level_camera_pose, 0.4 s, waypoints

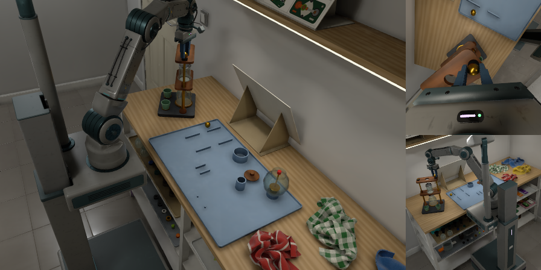R -41 668 1434, 0 100 0, -54 0 -84, 28. Base. Camera 1024, 4 63 78, 100 -7 0
R490667608500600500446500416028 B500500500

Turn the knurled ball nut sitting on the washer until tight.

R490667609500600499401500487022
